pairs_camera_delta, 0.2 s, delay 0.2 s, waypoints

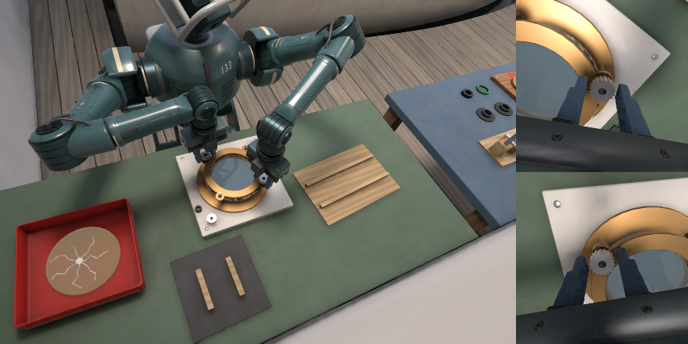R -151 -48 856, -11 52 84, 85 -39 36, 35. L 14 20 836, -11 54 84, 69 64 -32, 35. Base. Camera 1652, 11 -53 -84

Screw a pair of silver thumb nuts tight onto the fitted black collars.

R: position x=+0 y=+0 z=+0 rotation rx=-2.3 ry=+10.6 rz=+16.7 grip=-14 | L: position x=+0 y=+0 z=+1 rotation rx=-2.3 ry=+10.8 rz=+16.9 grip=-14 | base forward=+0 left=+0 turn_left=+0.0
